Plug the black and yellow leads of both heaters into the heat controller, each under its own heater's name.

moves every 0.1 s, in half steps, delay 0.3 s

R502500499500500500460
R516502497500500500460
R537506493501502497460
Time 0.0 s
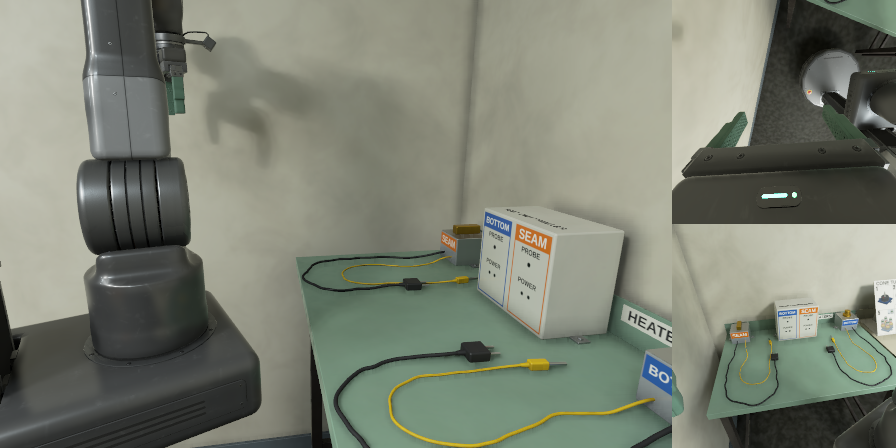C514 R410495482500600500552500414110e430420393

R564510489503504496460
R586516485504506494476
R601520484503508492500
R606520484502508490500
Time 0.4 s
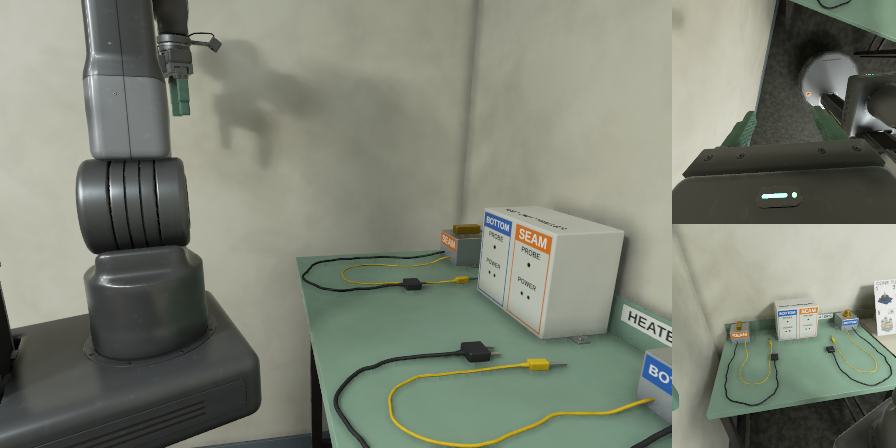C514 R418497481502600501551500414070e432420391

R606520484503508488500
R605520482505510487500
R607520481505512487500
R607520483505512487500
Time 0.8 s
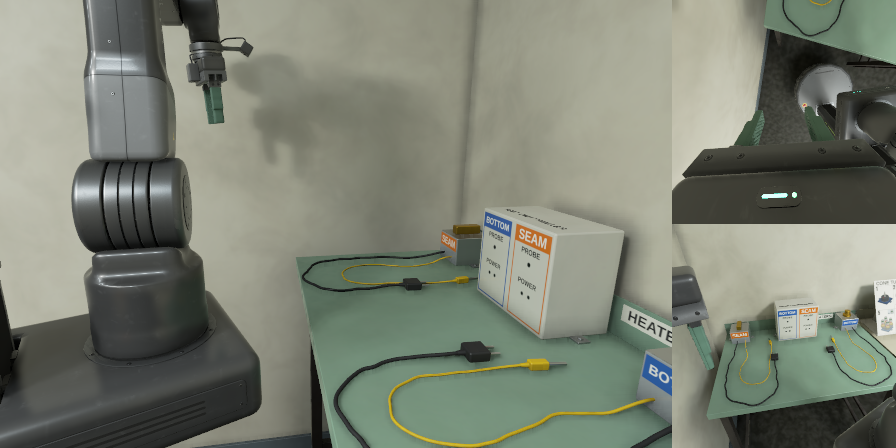C514 R440502477509600502545498411058e436419387

R607520483506512486500
R607520483505512484500
R607518483505512484500
R606518484505512484500
